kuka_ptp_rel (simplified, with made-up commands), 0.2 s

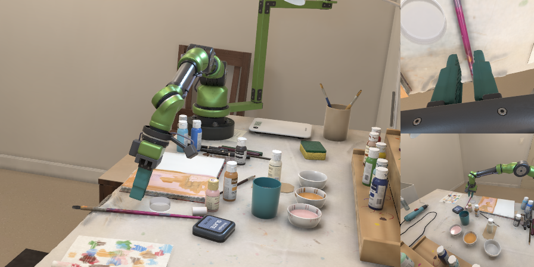R joints 40 68 -6 38 -29 72 68, 456 -475 50, 3 -33 -94, 81 -54 22, 19. Camera 1406 -894 527, -81 49 -30, 50 86 5

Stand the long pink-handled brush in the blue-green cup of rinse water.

; hold
